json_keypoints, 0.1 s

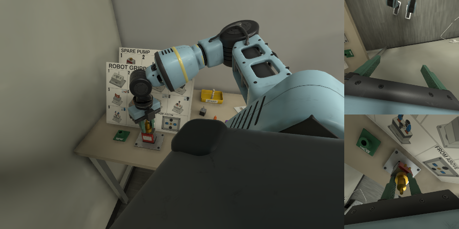R 455 -346 91, 0 1 -100, -27 -96 -1, 32. L 424 85 295, 0 0 -100, 0 100 0, 110. Base. Head -56 42. Camera 145 -69 531, 41 -61 -67, -83 -56 0
{"right": {"points": [454.2, -346.4, 211.1, 461.6, -320.8, 91.3, 447.5, -370.5, 90.9]}, "left": {"points": [423.7, 85.1, 414.5, 423.8, 150.1, 294.5, 423.9, 20.1, 294.6]}, "base": [0.0, 0.0, 0.000], "head": [-0.979, 0.739]}

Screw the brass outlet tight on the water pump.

{"right": {"points": [454.9, -346.7, 211.3, 470.6, -329.1, 91.4, 439.6, -363.6, 91.2]}, "left": {"points": [423.8, 84.8, 414.6, 423.9, 149.8, 294.6, 423.9, 19.8, 294.6]}}
